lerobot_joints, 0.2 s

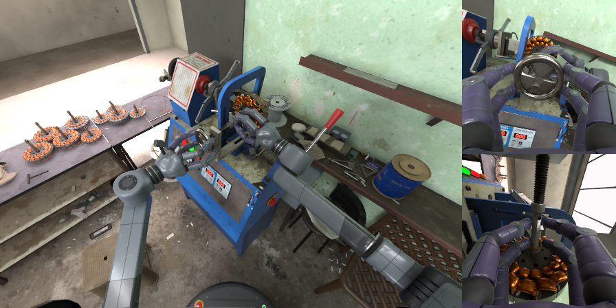R joints 13 36 -41 101 -7 9 35, 721 -24 204, 71 70 6, -13 5 99, 20, tips 22 -21 176, 22 18 175, -22 14 174, -22 -27 177. L joints -17 0 8 112 -92 53 -158, 601 103 196, 71 -70 0, -67 -68 28, 86, tips 23 52 176, 22 -53 176, -22 -51 176, -22 50 176. Torso joints 701. Camera 129 1 684, 65 1 -76, 2 -100 0
{"right_j1.pos": 13.1, "right_j2.pos": 36.2, "right_j3.pos": -40.9, "right_j4.pos": 101.0, "right_j5.pos": -6.8, "right_j6.pos": 8.5, "right_j7.pos": 35.2, "right_grip.pos": 13, "right_thumb_x.pos": 22.3, "right_thumb_y.pos": -21.3, "right_thumb_z.pos": 176.0, "right_index_x.pos": 22.1, "right_index_y.pos": 18.0, "right_index_z.pos": 175.0, "right_middle_x.pos": -22.1, "right_middle_y.pos": 14.2, "right_middle_z.pos": 174.1, "right_ring_x.pos": -22.1, "right_ring_y.pos": -26.6, "right_ring_z.pos": 176.9, "left_j1.pos": -17.2, "left_j2.pos": -0.3, "left_j3.pos": 8.1, "left_j4.pos": 111.6, "left_j5.pos": -91.6, "left_j6.pos": 52.5, "left_j7.pos": -157.7, "left_grip.pos": 57, "left_thumb_x.pos": 22.8, "left_thumb_y.pos": 52.2, "left_thumb_z.pos": 176.0, "left_index_x.pos": 22.1, "left_index_y.pos": -53.5, "left_index_z.pos": 176.4, "left_middle_x.pos": -22.1, "left_middle_y.pos": -51.3, "left_middle_z.pos": 176.3, "left_ring_x.pos": -22.1, "left_ring_y.pos": 50.2, "left_ring_z.pos": 176.3, "t1.pos": 700.7}

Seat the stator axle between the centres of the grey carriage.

{"right_j1.pos": 13.0, "right_j2.pos": 36.2, "right_j3.pos": -40.8, "right_j4.pos": 101.0, "right_j5.pos": -6.8, "right_j6.pos": 8.4, "right_j7.pos": 35.2, "right_grip.pos": 23, "right_thumb_x.pos": 22.3, "right_thumb_y.pos": -27.4, "right_thumb_z.pos": 175.3, "right_index_x.pos": 22.1, "right_index_y.pos": 25.6, "right_index_z.pos": 176.0, "right_middle_x.pos": -22.1, "right_middle_y.pos": 25.1, "right_middle_z.pos": 175.6, "right_ring_x.pos": -22.1, "right_ring_y.pos": -30.0, "right_ring_z.pos": 176.1, "left_j1.pos": -17.4, "left_j2.pos": -0.2, "left_j3.pos": 8.2, "left_j4.pos": 111.8, "left_j5.pos": -91.4, "left_j6.pos": 52.6, "left_j7.pos": -157.4, "left_grip.pos": 60, "left_thumb_x.pos": 22.8, "left_thumb_y.pos": 55.6, "left_thumb_z.pos": 176.0, "left_index_x.pos": 22.1, "left_index_y.pos": -55.9, "left_index_z.pos": 176.4, "left_middle_x.pos": -22.1, "left_middle_y.pos": -53.6, "left_middle_z.pos": 176.3, "left_ring_x.pos": -22.1, "left_ring_y.pos": 53.6, "left_ring_z.pos": 176.3, "t1.pos": 700.7}
